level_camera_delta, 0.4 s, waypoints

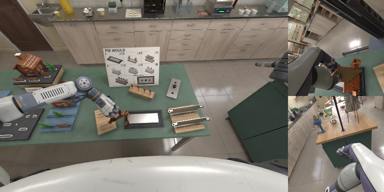R 513 286 334, 22 60 77, 96 3 -29, 96, tips 15 -12 123, 21 106 124, 4 106 125, -13 107 122, -28 104 102. L -165 566 273, 36 92 15, -58 9 81, 0, tips 15 -38 124, 24 -51 126, 6 -53 125, -10 -42 57, -21 -41 52. Base. Head -3 55. Camera 725, 0 82 57, 100 0 0

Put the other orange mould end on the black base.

R500500500500500500500 L588495513501463499501t502481493i497511495m500508496r501500500l501501501 B500500500 E500500
